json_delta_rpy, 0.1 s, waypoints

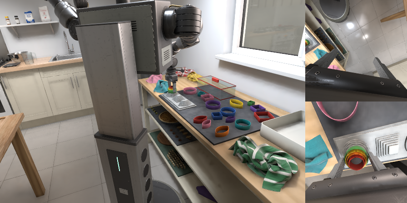R 569 -22 75, 0 0 -100, -73 -68 0, 71. L 380 507 499, 0 0 -100, 0 100 0, 110. Base. Camera -730 -452 589, 83 38 -40, 39 -92 -8

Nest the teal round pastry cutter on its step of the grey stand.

{"right": {"position": {"x": -0.6, "y": -0.7, "z": 5.3}, "rotation": {"roll": 0.1, "pitch": 0.0, "yaw": 0.1}}, "left": {"position": {"x": -0.8, "y": -0.3, "z": 0.3}}, "base": {"forward": 0.5, "left": 0.0, "turn_left": 0.1}}
